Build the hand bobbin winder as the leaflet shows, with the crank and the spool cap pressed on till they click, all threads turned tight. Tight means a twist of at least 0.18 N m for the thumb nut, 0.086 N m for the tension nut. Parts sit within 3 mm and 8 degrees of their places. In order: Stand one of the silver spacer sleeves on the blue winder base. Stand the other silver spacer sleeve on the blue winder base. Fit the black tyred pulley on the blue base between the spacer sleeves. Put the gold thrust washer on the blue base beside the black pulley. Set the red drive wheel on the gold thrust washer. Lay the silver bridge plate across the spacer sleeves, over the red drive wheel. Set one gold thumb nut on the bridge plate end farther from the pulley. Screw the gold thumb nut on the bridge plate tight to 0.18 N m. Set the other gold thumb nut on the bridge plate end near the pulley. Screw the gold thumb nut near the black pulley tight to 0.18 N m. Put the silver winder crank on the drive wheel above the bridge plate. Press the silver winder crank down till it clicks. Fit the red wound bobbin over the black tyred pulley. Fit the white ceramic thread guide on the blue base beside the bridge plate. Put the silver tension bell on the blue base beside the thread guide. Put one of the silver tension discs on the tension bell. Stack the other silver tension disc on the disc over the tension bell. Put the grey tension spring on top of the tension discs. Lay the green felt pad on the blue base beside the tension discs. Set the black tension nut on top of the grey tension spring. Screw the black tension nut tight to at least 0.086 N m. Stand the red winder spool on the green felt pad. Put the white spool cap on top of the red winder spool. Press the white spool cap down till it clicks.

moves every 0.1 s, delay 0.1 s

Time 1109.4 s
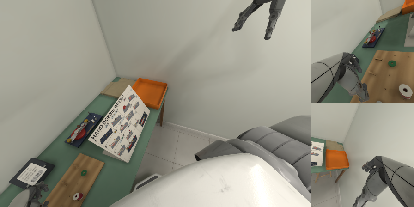C548 R597527371500600500455500589104t509490633i525612635m507613635r489613631e645537297 L380658245506600505559500419022t515476622i517423623m507453580r489457571e412601136

L498512447501500499500
L498511447
L497511447
L498511449500499499500
L498511453
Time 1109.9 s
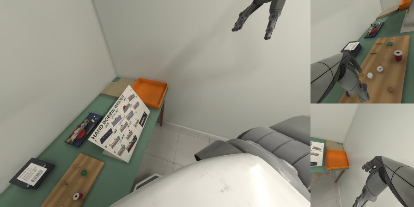C548 R597527371500600500455500589104t509490633i525612635m507613635r489613631e645537297 L379665214508600506559500419022t515476622i517423623m507453580r489457571e427578118

L498511464
L499512476500500500500
L499513488
L499512496
L500507500
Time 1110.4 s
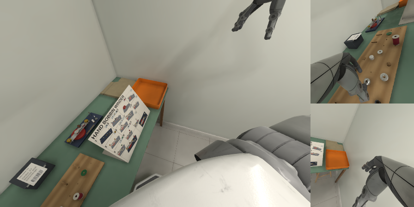C548 R597527371500600500455500589104t509490633i525612635m507613635r489613631e645537297 L379671200508599506559500420022t515476622i517423623m507453580r489457571e429573115

L500502500
hold
hold
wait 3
L500501501
hold
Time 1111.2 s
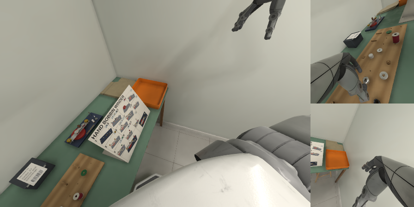C548 R597527371500600500455500589104t509490633i525612635m507613635r489613631e645537297 L379672200508599506559500420022t515476622i517423623m507453580r489457571e430575116

L499500500
hold
hold
L500507499
L500513499
L500514499
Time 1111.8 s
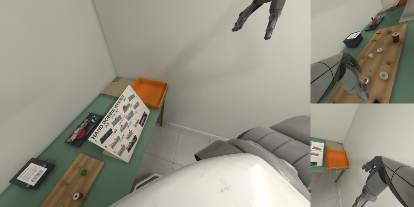C548 R597527371500600500455500589104t509490633i525612635m507613635r489613631e645537297 L379674200508599506559500420022t515476622i517423623m507453580r489457571e430576116

L499511500
L500507500
L500502500
hold
hold
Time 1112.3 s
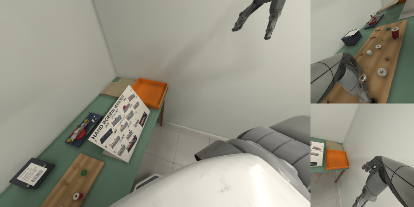C548 R597527371500600500455500589104t509490633i525612635m507613635r489613631e645537297 L379678200508599506559500420023t515476622i517423623m507453580r489457571e430579117

Lt500498500i500501500
Lt501495500i500504500
hold
Lt501495500i501504500
Lt501496500i501504500
Lt501496500i501504500
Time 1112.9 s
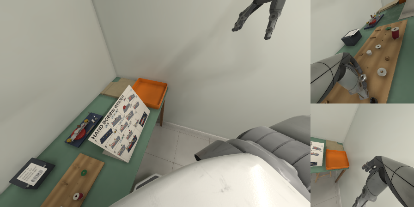C548 R597527371500600500455500589104t509490633i525612635m507613635r489613631e645537297 L379678200508599506559500420015t516471622i518427623m507453580r489457571e430579117

Lt501496500i500504500
Lt501496500i500504500
Lt500499500i499500500
Lt500497499i500503499m500500499r500500499
Lt500496498i501504498m500500496r500500497
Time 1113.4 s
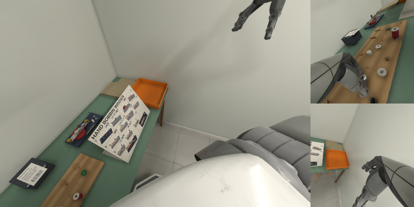C548 R597527371500600500455500589104t509490633i525612635m507613635r489613631e645537297 L379678200508599506559500420010t517468622i518430624m507453580r489457571e430579117

Lt500495499i501505498
Lt500495499m500500497r500500497
Lt500495499m500500497r500500497
L499499500t500496499i500503499m500500497r500500497
L499495500t500497499m500500497r500499497
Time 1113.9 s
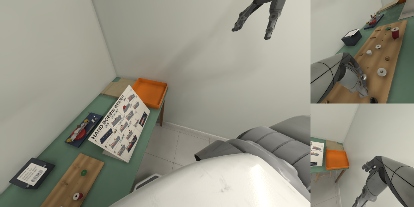C548 R597527371500600500455500589104t509490633i525612635m507613635r489613631e645537297 L379678200508599506559500420009t517467622i518431623m507453575r489456567e430579117

L500490501500501500500t500497499
L501486509t500497499
L500485519t500497499
L500486535
L501489548
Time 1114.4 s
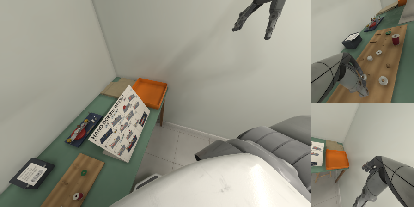C548 R597527371500600500455500589104t509490633i525612635m507613635r489613631e645537297 L379672206508599506559500419009t517467622i518431623m507453573r489455564e429578117

L502490554t500497499
L502490555t500496499
L501490554t500495499i501504499m500499499r500499499
L502490554t500495499i501505499m500499498r500499498
L502490554t500494498i501506498m500499497
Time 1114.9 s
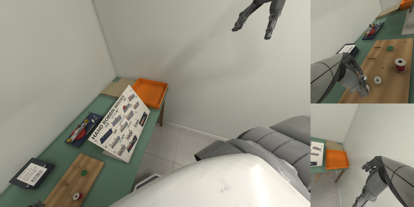C548 R597527371500600500455500589104t509490633i525612635m507613635r489613631e645537297 L380667235508599506559500419009t517467622i518431623m507452572r489455564e420596128

L502490554t500494498r500499498e475532540
L501491554t500494498m500500498e474530543
L501490554t500493498i501507498m500500498r500499498e476529547
L502490554t500493498e478528550
L502490554t500493498i501507497e480525552
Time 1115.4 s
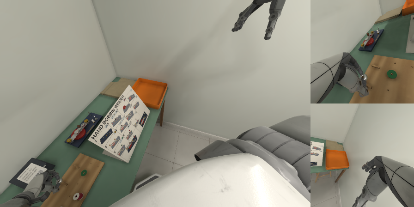C548 R597527371500600500455500589104t509490633i525612635m507613635r489613631e645537297 L381662264508599506559500419009t517467622i518431624m507452568r489453561e407614151

L502491553t500493498e483522554
L502493553t500493498e485519555
L502495554t500493498e489517556
L502497554t500493498e492514557
L502498554501499500500t499493498e494511556
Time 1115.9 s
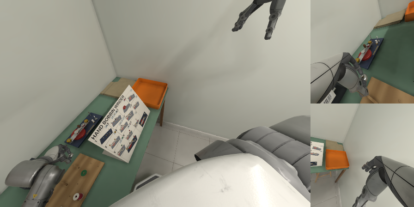C548 R597527371500600500455500589104t509490633i525612635m507613635r489613631e645537297 L382659294508599506559500419009t517467622i518431624m507452568r489453560e398625180

L502498554t499493498
L502498553501500500500t499492498
L502498553t499492498
L502498553t499492497
L502498554t499493497
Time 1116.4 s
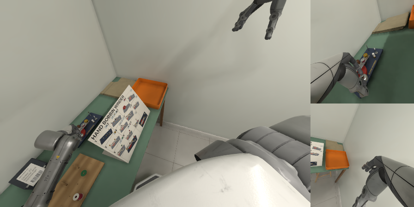C548 R597527371500600500455500589104t509490633i525612635m507613635r489613631e645537296 L383658323509599506559499419009t517467623i518431623m507452568r489453560e396629211

L501498554t499493497
L501498553t499493498
L501498552t499493498
L501498549t499493498
L501501538t499492498
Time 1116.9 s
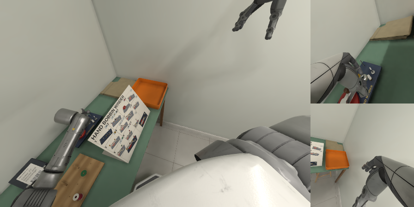C548 R597527371500600500455500589104t509490633i525612635m507613635r489613631e645537296 L384658353509599505559499419009t517467623i518431623m507452568r489453560e398625239

L501505525t499492498
L500509512t499493497
L499510502t499493497
L499507498t499494498i501506498e499500499
Lt499496499i501504499m500500501r500500501
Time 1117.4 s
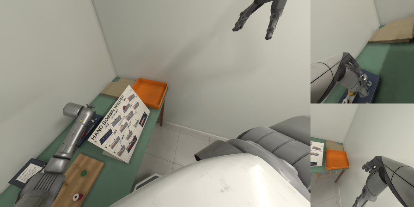C548 R597527370500600500455500589104t509490633i525612635m507613635r489613631e645537296 L384662363509599506559500419009t517467622i518431623m507452568r489453560e402621251

Lt499496499i501503499m500500503r500501502
Lt499496499m500501504r500502503
Lt499496499r500501503
Lt499497499m500500502r500501502
L500499498t499497499
